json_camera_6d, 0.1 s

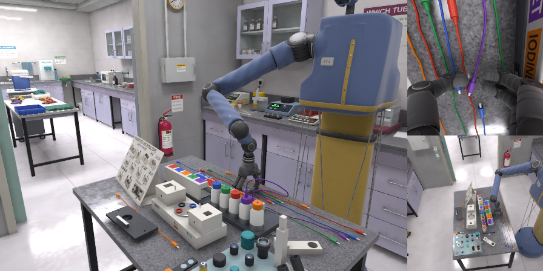R 228 298 1454, 2 96 28, -88 16 -45, 25, tips 0 -24 159, 15 24 160, -15 24 160. Base. Camera 690, -1 -96 -27
{"arm": {"position": [0.228, 0.298, 1.454], "rotation": [0.476, 0.237, -0.847, -0.879, 0.155, -0.450], "gripper": 0.025, "thumb": [0.000, -0.024, 0.159], "index": [0.015, 0.024, 0.160], "middle": [-0.015, 0.024, 0.160]}, "base": [0.000, 0.000, 0.000]}

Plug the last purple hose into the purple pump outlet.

{"arm": {"position": [0.229, 0.302, 1.456], "rotation": [0.477, 0.237, -0.846, -0.879, 0.134, -0.458], "gripper": 0.017, "thumb": [0.000, -0.021, 0.159], "index": [0.015, 0.019, 0.160], "middle": [-0.015, 0.020, 0.160]}, "base": [0.000, 0.000, 0.000]}
